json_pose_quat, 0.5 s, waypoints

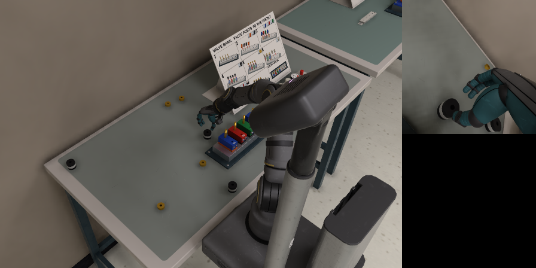R 522 -196 59, -1 0 -100, 99 14 0, 35, tips 13 15 104, 20 63 105, 5 63 105. Base. Camera -266 627 1173, 49 -50 -71, -71 -71 0
{"arm": {"position": [0.522, -0.196, 0.059], "rotation": [0.003, -0.655, -0.756, 0.001], "gripper": 0.035, "thumb": [0.013, 0.015, 0.104], "index": [0.020, 0.063, 0.105], "middle": [0.005, 0.063, 0.105]}, "base": [0.000, 0.000, 0.000]}

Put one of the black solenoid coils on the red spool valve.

{"arm": {"position": [0.517, -0.194, 0.023], "rotation": [0.000, -0.657, -0.754, 0.001], "gripper": 0.041, "thumb": [0.013, 0.012, 0.104], "index": [0.020, 0.067, 0.105], "middle": [0.005, 0.066, 0.105]}}
